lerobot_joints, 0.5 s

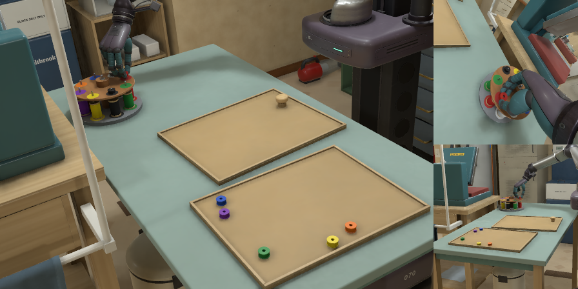R joints 62 70 49 58 -10 54 -75, 606 -322 882, 0 0 -100, 80 60 0, 14, tips 15 32 124, 23 62 125, 7 61 124, -11 43 56, -22 41 51. Torso joints 676. Base. Camera 1058 1156 1501, -38 -77 -51, -87 49 -10
{"j1.pos": 62.3, "j2.pos": 69.9, "j3.pos": 48.5, "j4.pos": 58.0, "j5.pos": -10.2, "j6.pos": 53.9, "j7.pos": -75.1, "grip.pos": 15, "thumb_x.pos": 15.0, "thumb_y.pos": 32.0, "thumb_z.pos": 124.0, "index_x.pos": 23.4, "index_y.pos": 61.5, "index_z.pos": 125.0, "middle_x.pos": 6.6, "middle_y.pos": 61.4, "middle_z.pos": 124.5, "ring_x.pos": -10.5, "ring_y.pos": 42.9, "ring_z.pos": 55.8, "little_x.pos": -22.0, "little_y.pos": 41.5, "little_z.pos": 51.2, "t1.pos": 675.8, "forward.pos": 0.0, "left.pos": 0.0, "turn_left.pos": 0.0}

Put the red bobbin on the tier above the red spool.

{"j1.pos": 62.2, "j2.pos": 70.5, "j3.pos": 48.3, "j4.pos": 58.2, "j5.pos": -10.3, "j6.pos": 53.2, "j7.pos": -75.4, "grip.pos": 0, "thumb_x.pos": 15.5, "thumb_y.pos": 43.0, "thumb_z.pos": 120.7, "index_x.pos": 22.4, "index_y.pos": 56.0, "index_z.pos": 123.3, "middle_x.pos": 6.4, "middle_y.pos": 55.8, "middle_z.pos": 122.1, "ring_x.pos": -10.7, "ring_y.pos": 43.2, "ring_z.pos": 55.4, "little_x.pos": -21.3, "little_y.pos": 40.6, "little_z.pos": 51.9, "t1.pos": 675.8, "forward.pos": 0.0, "left.pos": 0.2, "turn_left.pos": 0.0}
